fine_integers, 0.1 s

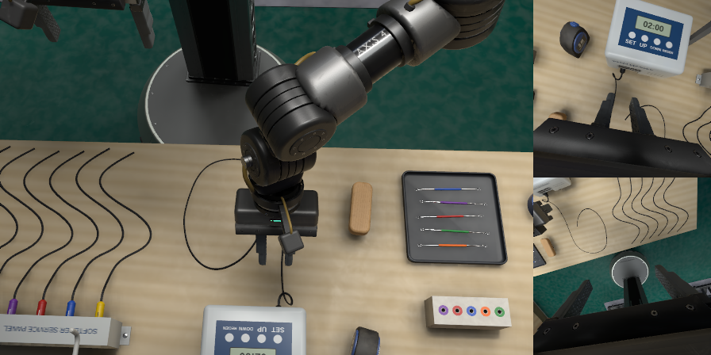R 457 0 1170, 0 0 -100, 0 -100 0, 110. L 658 236 928, 41 2 -91, 6 -100 0, 28. Camera 844 251 1694, -38 -5 -93, -9 100 -1
45685,16,116972,31408,-3,-8,11000,65827,23610,92797,-30600,-841,-6500,2774

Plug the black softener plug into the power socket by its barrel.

done
